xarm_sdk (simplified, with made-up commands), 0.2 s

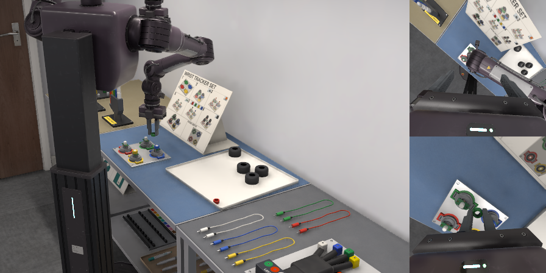R 419 -37 87, -1 0 -100, 4 -100 0, 22. L 440 -49 501, 0 0 -100, 0 -100 0, 110. Base. Camera -1547 -992 971, 87 32 -38, 34 -94 0
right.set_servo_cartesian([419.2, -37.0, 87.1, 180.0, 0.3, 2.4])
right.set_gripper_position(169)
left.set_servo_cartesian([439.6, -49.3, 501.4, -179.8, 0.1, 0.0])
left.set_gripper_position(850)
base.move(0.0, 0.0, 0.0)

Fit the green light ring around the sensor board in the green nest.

right.set_servo_cartesian([426.0, -2.9, 84.3, 180.0, 0.3, 3.1])
right.set_gripper_position(0)
left.set_servo_cartesian([439.7, -48.4, 501.4, -179.8, 0.1, 0.0])
base.move(-0.1, -0.1, 0.0)
